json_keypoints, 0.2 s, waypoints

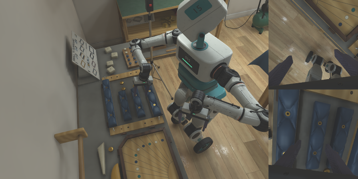R 449 -113 87, 21 -5 -98, 94 -25 21, 74. L 327 309 177, 0 0 -100, 60 -80 0, 128. Base. Camera 803 735 1242, -22 -61 -76, -89 45 -10
{"right": {"points": [424.5, -107.1, 204.1, 405.0, -101.3, 76.8, 493.5, -125.0, 96.8]}, "left": {"points": [327.0, 309.0, 297.0, 370.9, 249.7, 176.8, 282.5, 368.3, 177.1]}, "base": [0.0, 0.0, 0.000]}

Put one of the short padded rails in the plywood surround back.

{"right": {"points": [436.6, -103.6, 182.9, 421.9, -99.2, 54.9, 509.6, -122.7, 78.4]}, "left": {"points": [327.0, 309.0, 297.0, 370.9, 249.6, 177.0, 282.4, 368.2, 177.1]}}
